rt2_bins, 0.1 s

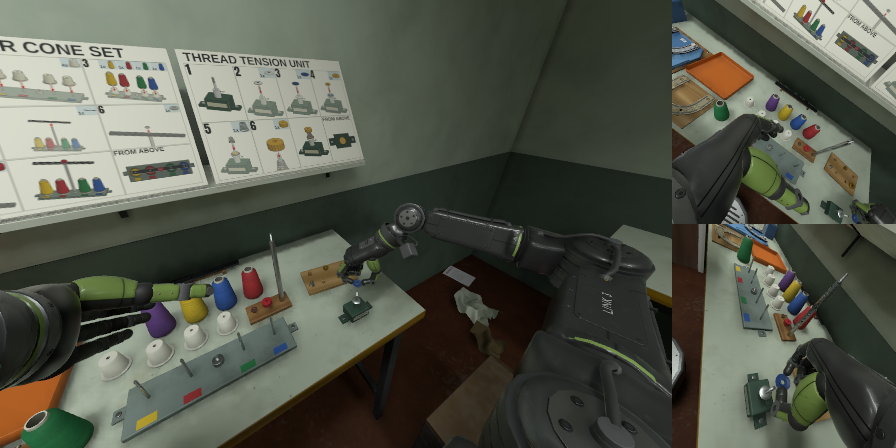R 416 -339 890, -3 8 -100, 65 76 5, 9, tips 17 29 107, 18 63 108, 6 43 69, -10 41 60, -22 41 55. L 377 6 1105, 33 -74 -58, -72 -60 36, 96, tips 15 12 123, 21 -106 124, 4 -106 125, -13 -107 122, -28 -104 102. Base. Camera 96 -53 1323, 71 -49 -50, -57 -82 0

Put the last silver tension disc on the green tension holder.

0 128 128 126 129 130 128 240 128 128 128 128 128 128 128 128 128 128 128 128 128 128 128 128 128 128 128 128 128 0 128 128 128 128 128 128 128 128 128 128 128 128 128 128 128 128 128 128
